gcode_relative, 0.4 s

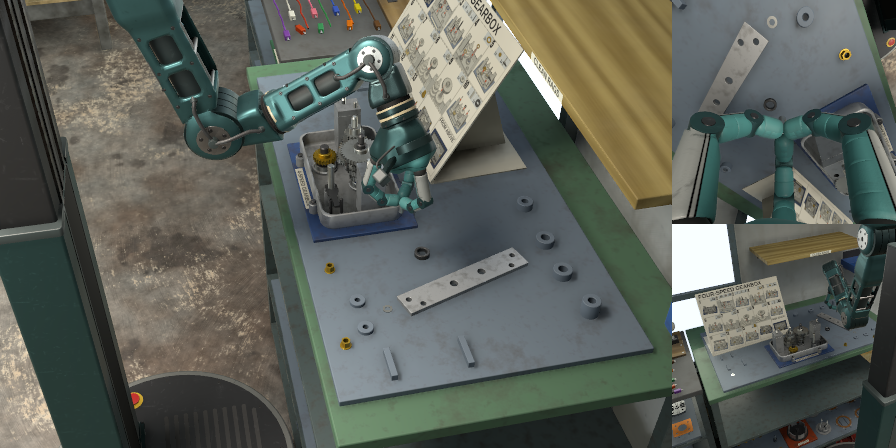R 449 -115 1011, 0 -1 -100, -44 90 -1, 2, tips 0 -10 136, 7 4 136, -9 5 136. Base. Camera 151 -1169 1941, 14 73 -66, 98 -19 -1

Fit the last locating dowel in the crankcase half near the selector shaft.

G91 G1 X3.9 Y88.4 Z0.3 A0.0 B0.0 C-4.9 S0.0
